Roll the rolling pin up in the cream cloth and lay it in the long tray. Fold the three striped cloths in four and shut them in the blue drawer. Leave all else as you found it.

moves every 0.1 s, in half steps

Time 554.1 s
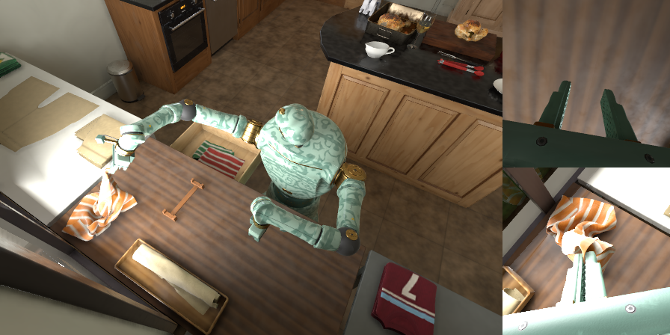C554 R361716398440577480469500595002e430696468 L510752349500600500444500417039e579708326

R508446513502500496500
R505464509
R503482504
hold
hold
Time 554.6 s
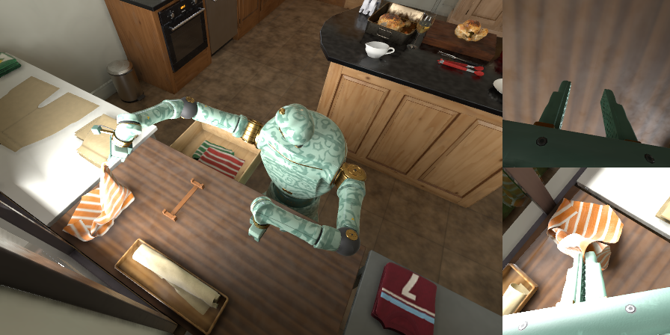C554 R363706400441579481469500595002e432692467 L510752349500600500444500417039e579708326

hold
R500498502
hold
R502494502
R502488502e500494500 L502500500e502496502
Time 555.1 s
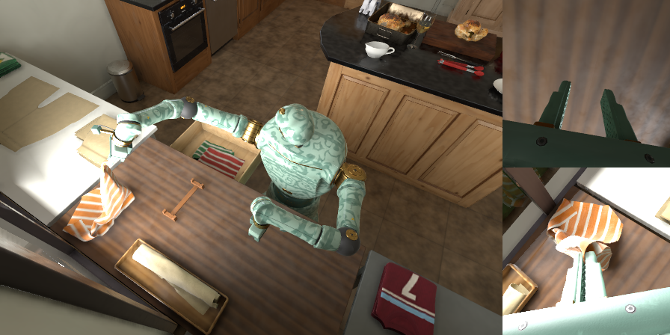C554 R362706401441579481469500595002e432691467 L510752349500600500444500417039e579708326

R502482502e502488500 Le503494504
R504478502e504482500 L502500502e503492506
R502476502e506478499 L500502502e501492506
R500474500e508472499 Le503490506
R502470500e508468499 Le505488509
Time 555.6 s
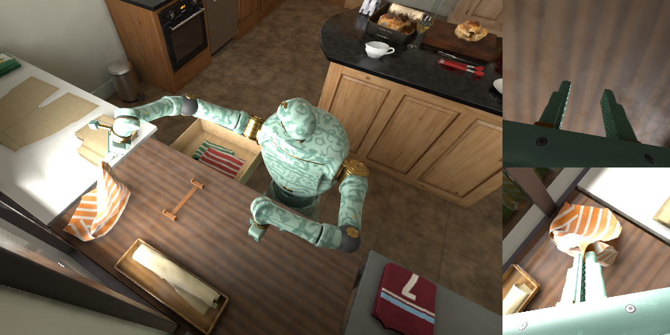C554 R362700401441578481469500595002e433686466 L510753349500600500444500417039e579706327

R504464502498500500500e508464499 Le505486511
R501462504e510462497 Le505486511
R500462502e511458495 L500502500e505484511
R502460500e511458493 L502502500e504482513
R504454500e511456493 Le504482513
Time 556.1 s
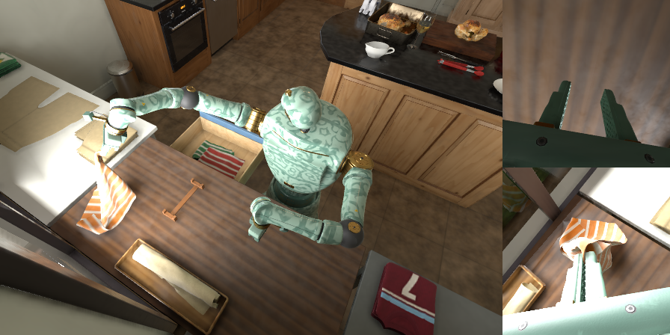C554 R362691401441579480469501595002e436675465 L510753348500600500444500417039e581702330

R502454500e513456492 Le504482515
R500454500e513454492 Le504482515
R500454500e513454490 Le504482515
R502454502e513454490 Le504482515
R502454500e514456488 Le502482514
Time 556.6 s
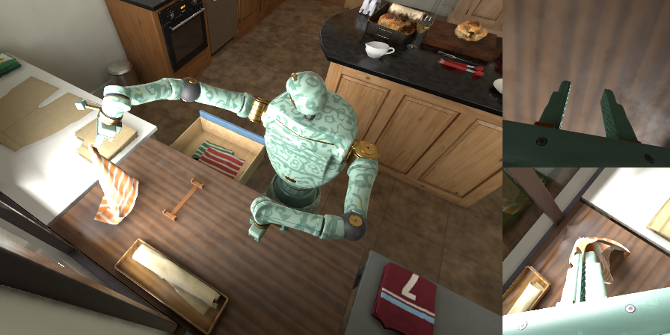C554 R363678401441579480469501595002e439663462 L510753349500600500444500417039e582697334

R502452500e514456486 Le502480516
R502454500e514458486 L502498502e502480516
R500458500e514458488 Le502482516
R500460500e514458488 Le502482516
R502462500e512462487 L502498500500500500500e500482516
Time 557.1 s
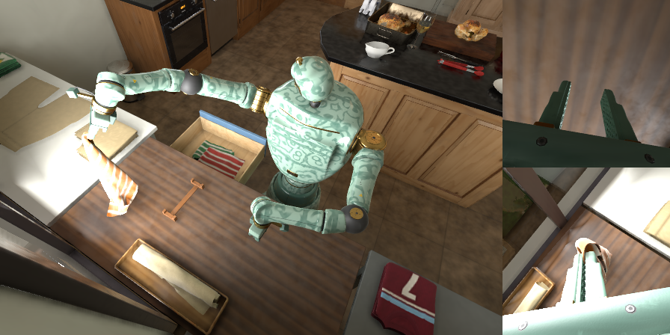C554 R363667401441579480469501595002e443652458 L510753349500600500444500417039e582692339

R500464502e512464487 Le500482516
R500468500e512466487 Le500482516
R502470500e509466489 Le500482516
R502472500e509472489 Le498484514
R500478500e510478487 Le499488510
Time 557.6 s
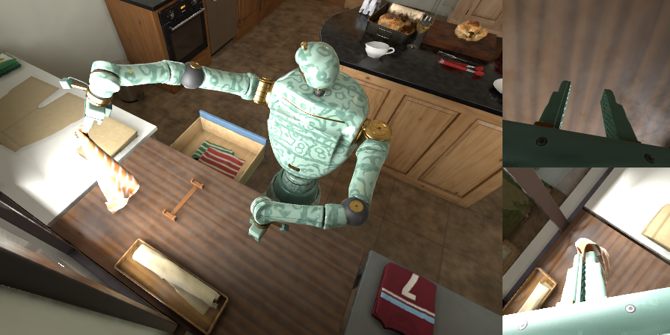C554 R363658401441579480469500595002e446643455 L510753349500600500444500417039e582687343

R500482500e508484487 Le501492508
R502484500502500500500e507488489 L500496500e501494506
R502488500e505492491 Le500494504
Re505494495
hold
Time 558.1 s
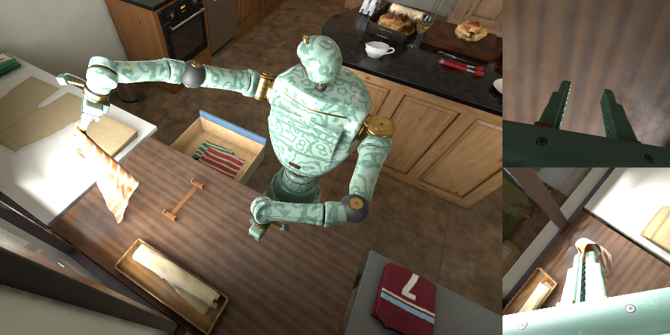C554 R362655401441579481469500595002e447640452 L510753349500600500444500417039e582685344

hold
hold
hold
hold
E501492
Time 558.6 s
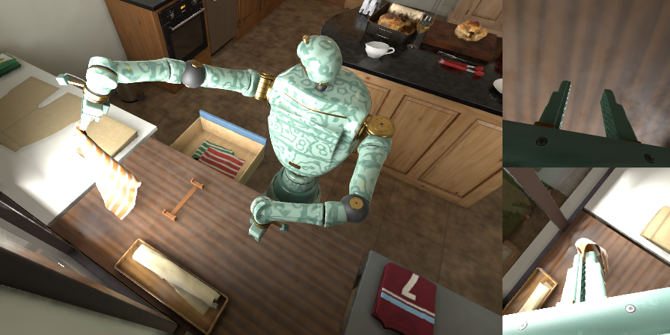C554 R362655400441579481469500595002e448640452 L510753349500600500444500417039e582685344

E504477
E507467
E506471
hold
hold
